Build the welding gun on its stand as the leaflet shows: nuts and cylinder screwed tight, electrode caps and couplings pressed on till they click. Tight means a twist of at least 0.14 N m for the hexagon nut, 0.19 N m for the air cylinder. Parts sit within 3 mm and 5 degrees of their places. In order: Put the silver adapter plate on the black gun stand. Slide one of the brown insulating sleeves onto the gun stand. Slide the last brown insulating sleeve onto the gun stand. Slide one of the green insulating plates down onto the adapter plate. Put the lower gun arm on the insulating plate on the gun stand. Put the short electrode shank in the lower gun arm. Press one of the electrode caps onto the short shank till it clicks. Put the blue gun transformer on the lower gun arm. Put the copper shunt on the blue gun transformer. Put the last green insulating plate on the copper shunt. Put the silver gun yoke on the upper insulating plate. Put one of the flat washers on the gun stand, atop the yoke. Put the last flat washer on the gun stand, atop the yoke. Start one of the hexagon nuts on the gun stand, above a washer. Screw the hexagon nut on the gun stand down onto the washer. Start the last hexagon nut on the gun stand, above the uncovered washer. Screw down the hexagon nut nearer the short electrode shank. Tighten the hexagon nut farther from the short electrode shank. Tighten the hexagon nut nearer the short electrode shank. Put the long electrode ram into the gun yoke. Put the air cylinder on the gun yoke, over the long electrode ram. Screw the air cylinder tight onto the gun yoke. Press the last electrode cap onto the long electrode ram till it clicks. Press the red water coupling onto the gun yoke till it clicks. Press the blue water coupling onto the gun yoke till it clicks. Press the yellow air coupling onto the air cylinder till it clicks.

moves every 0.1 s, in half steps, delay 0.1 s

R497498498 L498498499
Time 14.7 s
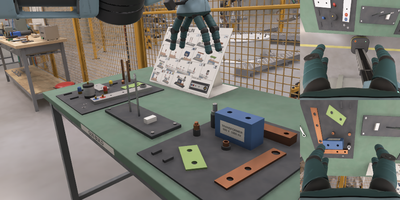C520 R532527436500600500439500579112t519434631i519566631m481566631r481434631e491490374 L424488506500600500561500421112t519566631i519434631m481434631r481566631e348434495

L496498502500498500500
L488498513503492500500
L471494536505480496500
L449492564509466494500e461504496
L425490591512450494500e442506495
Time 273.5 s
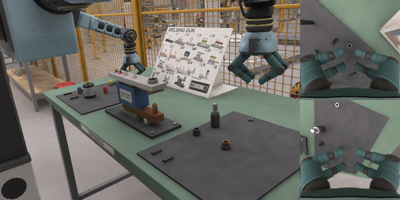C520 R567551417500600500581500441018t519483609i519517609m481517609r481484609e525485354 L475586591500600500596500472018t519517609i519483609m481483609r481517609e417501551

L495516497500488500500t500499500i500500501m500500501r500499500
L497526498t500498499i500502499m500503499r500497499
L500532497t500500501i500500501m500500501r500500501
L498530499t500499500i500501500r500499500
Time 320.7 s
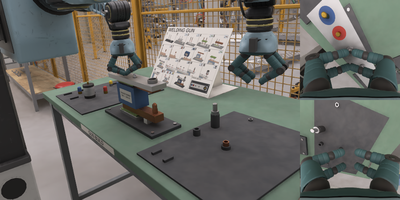C520 R568551417500600500581500441018t519483609i519517609m481517609r481483609e525485354 L478556484500600501600500500004t519510608i519490609m481495607r481505607e435487545

L487502501499562502500t500489491i500517485m500513488r500487489
L489502502499562502500
L488502504498562499500t500488491i500518484m500514487r500486488
L489502505498562499500
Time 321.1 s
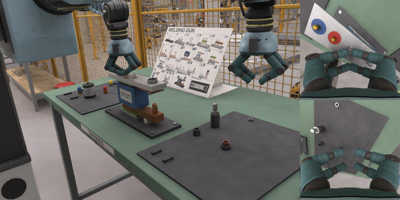C520 R568551417500600500581500441018t519483609i519517609m481517609r481483609e525485354 L476556484500600501594501466004t519511608i519490609m481495607r481505607e434486546

L489502505500562500500
L489502505500562500500
L490502507500562500500t500487489i500519482m500515486r500486487
L491502509499562502500e494488505
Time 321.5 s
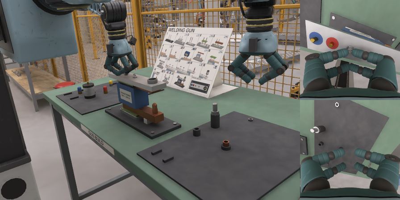C520 R567551417500600500581500441018t519483609i519517609m481517609r481483609e525485354 L475556485500600501577500436005t519511609i519490609m481495607r481505607e433485547

L493502510499562502500
L493502510499562502500
L494502508500550500500
L497502505500532500500
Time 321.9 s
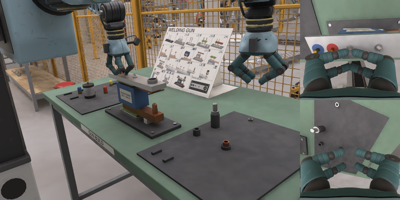C520 R567551417500600500581500441018t519483609i519517609m481517609r481484609e525485354 L473556486500600500550500413004t519511608i519490609m481495607r481505607e432484548

Lt500493495i500510492m500508494r500492494
Lt500500501i500500501m500501500r500501500
Lt500503500i500497500m500498500r500502500
Lt500505500i500495500m500496499r500504499
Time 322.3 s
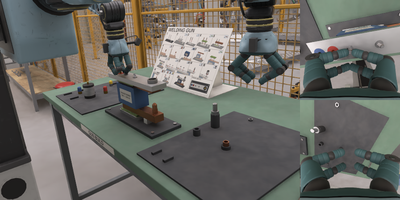C520 R568551417500600500581500441018t519483609i519517609m481517609r481484609e525485354 L473556487500600501541501409004t519510608i519490608m481495608r481506607e431483548

Lt500508500i500492500m500490500r500508500
Lt500505501i500493501r500508501
L497500500i500496501r500507502
Li500499500m500496501
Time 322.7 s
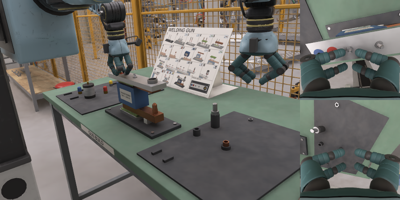C520 R568551417500600500581500441018t519483609i519517609m481517609r481483609e525485354 L474556487500600500541501409018t519517609i519483609m481486608r481514608e431483548

Lt500499500
hold
hold
R502518518500490500500 L491480509500492500500r500501500
R508538540500480500500 L483462525500480500500
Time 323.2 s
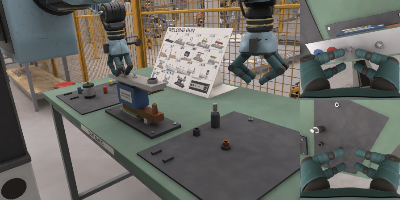C520 R568551417500600500581500441018t519483609i519517609m481517609r481484609e525485354 L473556487500600500541501409018t519517609i519483609m481484609r481516609e431483548

R515564565500468500500 L461462558500452500500
R521580581500458500500 L443474592500424500500
R523590592501454498500 L426486615500402500500
R523592595501452498500 L421490625500394500500
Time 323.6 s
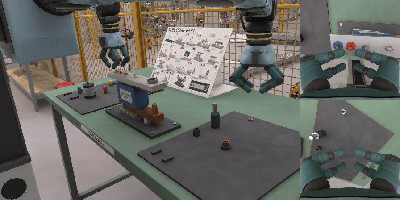C520 R571563428499600500590501457018t519483609i519517609m481517609r481483609e529488364 L467551497500600500567500425018t519517609i519483609m481484609r481517609e420481552

R525594593502452497500 L422490628500392500500
R523594585502454497500 L424490628502390501500
R517586563502466497500 L421490625500390503500
R510572539501480496500 L416492622500390503500
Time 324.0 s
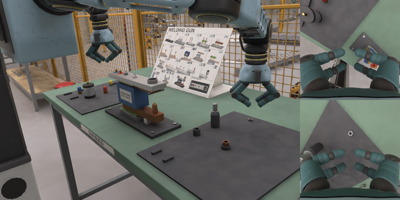C520 R575578443498600500599502483018t519483609i519517609m481517609r481483609e534496382 L455549519501600500598499479018t519517609i519483609m481484609r481517609e391482556

R503546517 L413492623502392501500
L413492623502392501500
L418492623502392501500
L422496617500396503500
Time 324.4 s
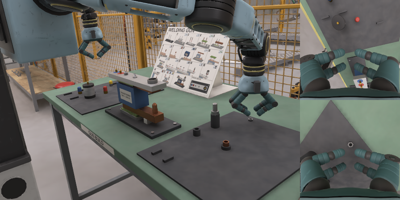C520 R576586447500600500599500489018t519483609i519517609m481517609r481483609e533501391 L441547540501600499591499541018t519517609i519483609m481484609r481517609e367485548

L442514589500422503500
L464530555503452502500
L483530525503478502500
hold
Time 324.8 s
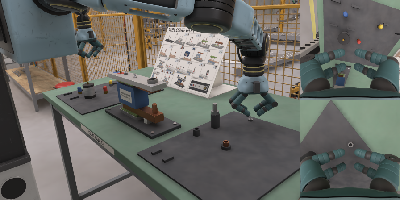C520 R576586447500600500599500489018t519483609i519517609m481517609r481483609e533501391 L432550554500600500566500575018t519517609i519483609m481484609r481517609e357485542

hold
hold
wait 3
R500498497 L502498497
hold
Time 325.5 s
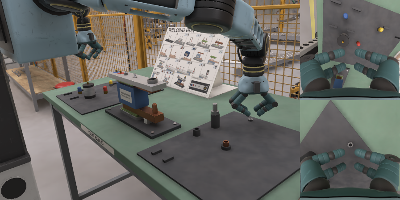C520 R576586447500600500599500489018t519483609i519517609m481517609r481483609e533501391 L432551555500600500564500577018t519517609i519483609m481484609r481517609e357485542

hold
R500500497
hold
hold
hold
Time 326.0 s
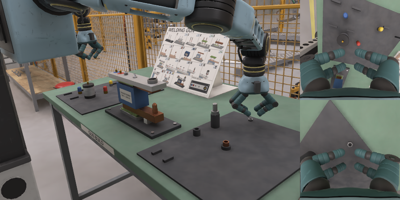C520 R576586446500600500599500489018t519483609i519517609m481517609r481483609e533501390 L432551554500600500564500577018t519517609i519483609m481484609r481517609e357485542

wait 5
R496500499502522501500
R492500501502546501500
R490500503502564501500
R490500503500564500500e501496506
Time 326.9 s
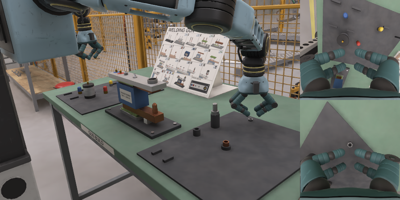C520 R576586447500600500598500478018t519483609i519517609m481517609r481483609e533501390 L432551554500600500564500577018t519517609i519483609m481484609r481517609e357485542

R492500501500546500500
R494502501
R496514499500510500500
R498526499
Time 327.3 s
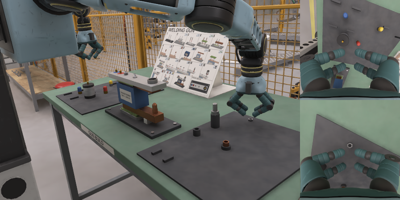C520 R575587447500600500587500451018t519483609i519517609m481517609r481483609e533500390 L432551554500600500564500577018t519517609i519483609m481484609r481517609e357485542

R498532499
R498530499
R498524496
R497518498
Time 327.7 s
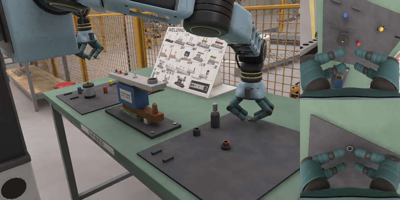C520 R575591447500600500586500449018t519483609i519517609m481517609r481483609e532503393 L432551554500600500564500577018t519517609i519483609m481484609r481517609e357485542

hold
Rt500505500i500495500m500495500r500505500
hold
Rt500505500i500495500m500495500r500505500
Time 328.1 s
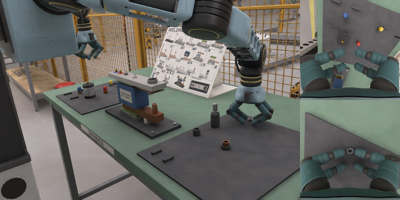C520 R575594447500600500586500450017t519484609i519516609m481517609r481484609e532504393 L432551554500600500564500577018t519517609i519483609m481484609r481517609e357485542

Rt500505500i500495500m500495500r500505500
Rt500505500i500495500m500495500r500505500
Rt499500500i500500499m500495500r500505500
R500500497t500499500i500501500m500495500r500505500
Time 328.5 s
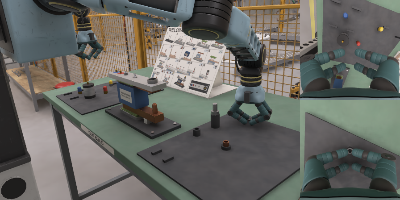C520 R575594447500600500586500450005t519490609i519511610m481511609r481490609e532504393 L432551554500600500564500577018t519517609i519483609m481484609r481517609e357485542

Rt500501500i500499500m500499500r500501500
Rt500503499i500496498m500498498r500502498
Rt500504498i500494497m500497497r500502497
Rr500503497
hold
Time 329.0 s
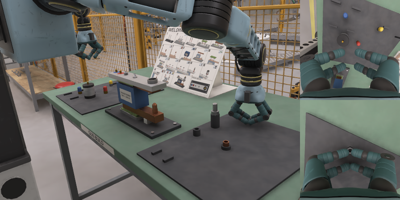C520 R575594447500600500586500450003t519491609i519510609m481507608r481494608e532504393 L432551554500600500564500577018t519517609i519483609m481484609r481517609e357485542

hold
R500494497
R500488497
R500480497
R498472499500498500500
R492448501500494500500
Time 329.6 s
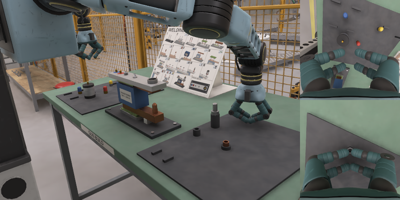C520 R575592447500600500586500450003t519491609i519510609m481507608r481494608e532503393 L432551554500600500564500577018t519517609i519483609m481484609r481517609e357485542

R477424505500484500500
R445414515500462500500
R413418526500438500500
R384428536499418502500
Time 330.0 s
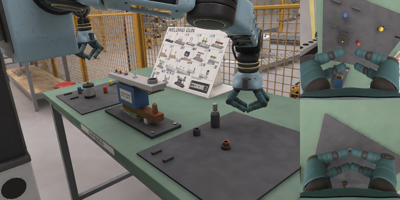C520 R571582449501600501591500458003t519491609i519510609m481507608r481494608e534498387 L432551554500600500564500577018t519517609i519483609m481484609r481517609e357485542

R370436543499408502500
R363440545499402502500 L498500499
R360442546499400502500e505476518
R358444544499400502500e505474528
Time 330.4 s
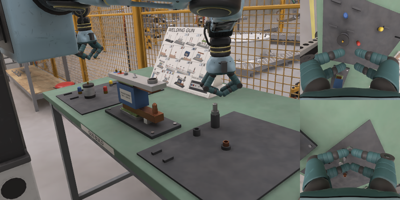C520 R551570456501600501600499506003t519491609i519510609m481507608r481494608e534493384 L432551554500600500564500577018t519517609i519483609m481484609r481517609e357485542

R358444544499400502500 Le501504498
R358444544499400502500
R360442546499400502500
R360442546499400502500
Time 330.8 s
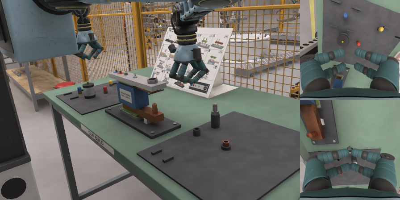C520 R528561464501600501580499560003t519491609i519510609m481507608r481494608e535488389 L432552554500600500564500577018t519517609i519483609m481484609r481517609e357486542

R358442544499398502500
R361444544499400502500
R368452541499406502500
R400480530499428502500
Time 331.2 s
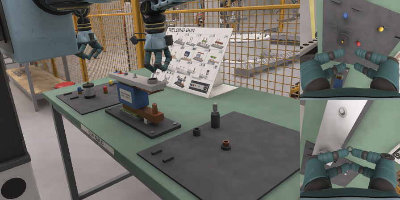C520 R504551472501600500533499594003t519491609i519510609m481507608r481494608e534485402 L432552554500600500564500577018t519517609i519483609m481484609r481517609e357486542

R437510517500456503500e487498550
R471520506500478503500e493502524
Re497504508
hold
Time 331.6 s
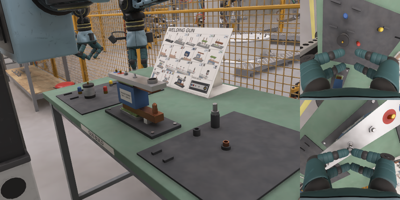C520 R491550476501600500501500600003t519491609i519510609m481507608r481494608e532484412 L432552555500600500564500577018t519517609i519483609m481484609r481517609e357486542

hold
hold
hold
hold
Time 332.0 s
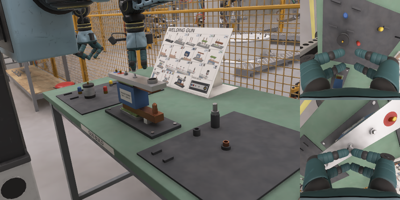C520 R491551476500600500500500600003t519491609i519510609m481507608r481494608e532484412 L432552554500600500564500577018t519517609i519483609m481484609r481517609e357485542

hold
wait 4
R502500497500502500500
hold
R502502497
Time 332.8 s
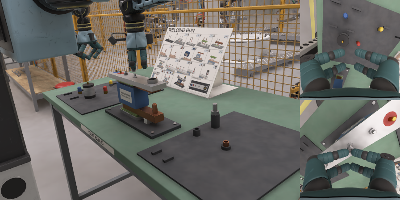C520 R491551476500600500500500600003t519491609i519510609m481507608r481494608e532485412 L432552554500600500564500577018t519517609i519483609m481484609r481517609e357485542

R500506497
R500508497
R500510497
R500512497
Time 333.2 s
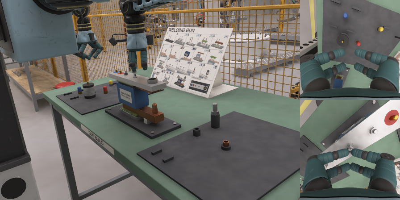C520 R491552476500600500501500600003t519491609i519510609m481507608r481494608e532485412 L432552554500600500564500577018t519517609i519483609m481484609r481517609e357485542

R500512497
R500512497
hold
hold
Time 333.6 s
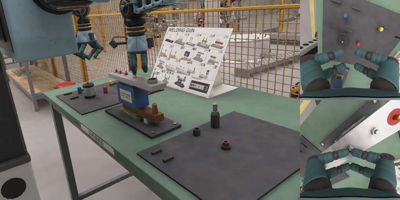C520 R491554476500600500501500600003t519491609i519510609m481507608r481494608e532486412 L432552554500600500564500577018t519517609i519483609m481484609r481517609e357485542

hold
hold
Rt500502499i500494496
hold
R501500496
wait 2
R499500494t500506497i500490492m500493495r500506495
R499502492500506500500t500510493i500484486m500488489r500512490
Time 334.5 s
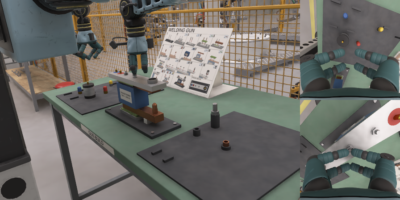C520 R491554476500600500501500600003t519491609i519510609m481507608r481494608e532486412 L432552555500600500564500577018t519517609i519483609m481484609r481517609e357485542

R498502486500546500500t500512490i500481481m500484485r500516485
R495502479500594500500r500515486
R490502473500628500500
R485502472500644500500r500514487
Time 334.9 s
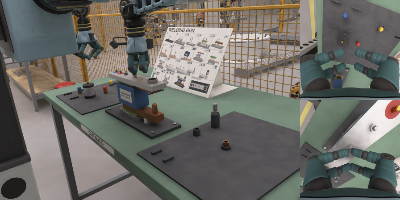C520 R491554475500600500523500597003t519491609i519510609m481505607r481496607e532487411 L432552555500600500564500577018t519517609i519483609m481484609r481517609e357485542

R480502476500648500500
R478502479500650500500
R476502485500650500500
R474502492500650500500
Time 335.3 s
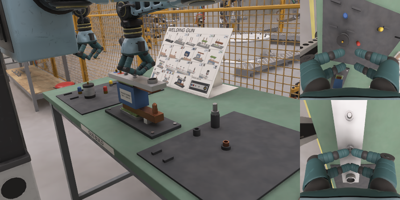C520 R489554472500600500588500547003t519491609i519510609m481505607r481496607e532489410 L432552555500600500564500577018t519517609i519483609m481484609r481517609e357485542

R473502496500650500500e495516514
R474502502499648502500e493512520
R478502507499650502500e491518520
R480502511500650500500e491522520
